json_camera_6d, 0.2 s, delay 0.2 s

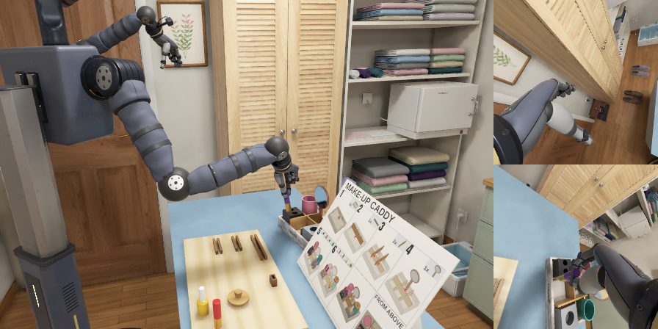R 133 100 1170, 20 93 31, 19 -34 92, 10, tips 15 35 124, 25 59 126, 5 60 125, -10 42 56, -22 42 51. L -329 -433 1493, 3 95 32, -49 29 -82, 96, tips 15 12 123, 21 -106 124, 4 -106 125, -13 -107 122, -28 -104 102. Base. Camera 632, -3 -95 -32
{"right": {"position": [0.133, 0.100, 1.170], "rotation": [-0.961, 0.123, 0.246, 0.191, -0.344, 0.919], "gripper": 0.010, "thumb": [0.015, 0.035, 0.124], "index": [0.025, 0.059, 0.126], "middle": [0.005, 0.060, 0.125], "ring": [-0.010, 0.042, 0.056], "little": [-0.022, 0.042, 0.051]}, "left": {"position": [-0.329, -0.433, 1.493], "rotation": [0.872, 0.134, -0.471, -0.489, 0.290, -0.823], "gripper": 0.096, "thumb": [0.015, 0.012, 0.123], "index": [0.021, -0.106, 0.124], "middle": [0.004, -0.106, 0.125], "ring": [-0.013, -0.107, 0.122], "little": [-0.028, -0.104, 0.102]}, "base": [0.000, 0.000, 0.000]}

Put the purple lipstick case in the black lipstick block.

{"right": {"position": [0.161, 0.102, 1.208], "rotation": [-0.966, 0.166, 0.199, 0.132, -0.345, 0.929], "gripper": 0.000, "thumb": [0.017, 0.052, 0.117], "index": [0.022, 0.049, 0.123], "middle": [0.005, 0.051, 0.121], "ring": [-0.010, 0.042, 0.057], "little": [-0.021, 0.041, 0.051]}, "left": {"position": [-0.329, -0.433, 1.493], "rotation": [0.872, 0.134, -0.471, -0.489, 0.289, -0.823], "gripper": 0.096, "thumb": [0.015, 0.012, 0.123], "index": [0.021, -0.106, 0.124], "middle": [0.004, -0.106, 0.125], "ring": [-0.013, -0.107, 0.122], "little": [-0.028, -0.104, 0.102]}, "base": [0.000, 0.000, 0.000]}
